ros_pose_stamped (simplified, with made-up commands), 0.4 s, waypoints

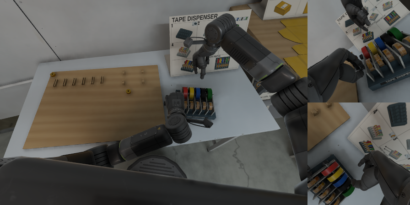R 537 -146 136, -39 -20 -90, 85 29 -44, 29, tips 15 17 124, 15 78 126, 6 44 74, -10 40 66, -21 39 59. L 405 -58 64, 39 -1 -92, -92 -9 -39, 5, tips 15 -35 124, 24 -55 126, 6 -56 126, -10 -43 56, -22 -41 51. Base. Head 7 58. Camera 78 7 622, 50 7 -87, 12 -99 -1
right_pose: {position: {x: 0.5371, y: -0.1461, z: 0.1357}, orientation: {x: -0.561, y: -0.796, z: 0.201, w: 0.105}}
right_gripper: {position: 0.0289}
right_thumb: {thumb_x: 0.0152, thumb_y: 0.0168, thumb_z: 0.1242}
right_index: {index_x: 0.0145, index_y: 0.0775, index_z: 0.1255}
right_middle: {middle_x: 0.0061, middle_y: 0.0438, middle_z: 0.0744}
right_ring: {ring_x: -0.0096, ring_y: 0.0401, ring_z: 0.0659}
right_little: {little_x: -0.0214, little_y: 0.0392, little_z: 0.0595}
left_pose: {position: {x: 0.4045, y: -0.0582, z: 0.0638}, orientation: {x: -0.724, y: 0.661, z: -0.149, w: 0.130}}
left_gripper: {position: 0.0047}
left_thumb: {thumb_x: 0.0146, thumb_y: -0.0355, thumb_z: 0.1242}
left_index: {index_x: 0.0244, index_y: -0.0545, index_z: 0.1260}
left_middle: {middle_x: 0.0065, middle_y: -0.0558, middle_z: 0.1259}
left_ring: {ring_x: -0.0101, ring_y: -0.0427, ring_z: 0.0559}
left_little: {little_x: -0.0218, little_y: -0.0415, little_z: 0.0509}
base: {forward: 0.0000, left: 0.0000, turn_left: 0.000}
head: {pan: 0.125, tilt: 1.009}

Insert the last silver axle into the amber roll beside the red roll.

right_pose: {position: {x: 0.5371, y: -0.1461, z: 0.1356}, orientation: {x: -0.561, y: -0.796, z: 0.202, w: 0.105}}
right_gripper: {position: 0.0290}
right_thumb: {thumb_x: 0.0154, thumb_y: 0.0168, thumb_z: 0.1242}
right_index: {index_x: 0.0145, index_y: 0.0773, index_z: 0.1255}
right_middle: {middle_x: 0.0060, middle_y: 0.0439, middle_z: 0.0746}
right_ring: {ring_x: -0.0096, ring_y: 0.0403, ring_z: 0.0659}
right_little: {little_x: -0.0215, little_y: 0.0392, little_z: 0.0596}
left_pose: {position: {x: 0.4044, y: -0.0600, z: 0.0622}, orientation: {x: -0.723, y: 0.661, z: -0.150, w: 0.129}}
left_gripper: {position: 0.0000}
left_thumb: {thumb_x: 0.0166, thumb_y: -0.0445, thumb_z: 0.1217}
left_index: {index_x: 0.0228, index_y: -0.0490, index_z: 0.1240}
left_middle: {middle_x: 0.0060, middle_y: -0.0518, middle_z: 0.1239}
left_ring: {ring_x: -0.0105, ring_y: -0.0422, ring_z: 0.0560}
left_little: {little_x: -0.0214, little_y: -0.0415, little_z: 0.0509}
base: {forward: 0.0000, left: -0.0001, turn_left: 0.000}
head: {pan: 0.122, tilt: 1.008}
